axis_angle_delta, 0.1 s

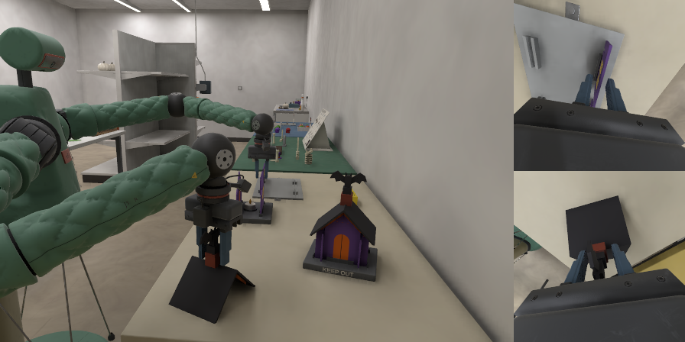R 478 -673 93, 0 0 -100, 62 -79 0, 44. L 854 -22 75, 0 0 -100, -90 44 0, 25. Camera 306 -1328 435, 36 90 -24, 93 -37 2

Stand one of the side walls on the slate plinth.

right position: 0.0 0.0 0.0
left position: 0.0 0.0 -0.1; rotation: 0.63 0.77 -0.08 0.1; gripper: 0.0
